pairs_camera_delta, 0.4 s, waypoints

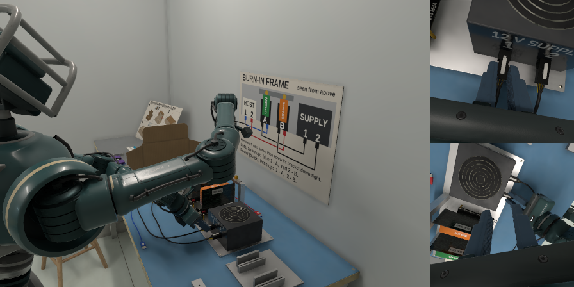R 32 77 990, 0 95 30, -48 26 -84, 26. L -37 295 1083, 58 63 52, 45 28 -85, 14. Base. Camera 669, 0 -95 -31

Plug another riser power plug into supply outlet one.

R: position x=+2 y=+1 z=+1 rotation rx=+0.0 ry=+0.0 rz=+0.1 | L: position x=+15 y=-1 z=+7 rotation rx=+0.2 ry=+0.3 rz=-0.6 grip=-14 | base forward=+0 left=+0 turn_left=+0.0
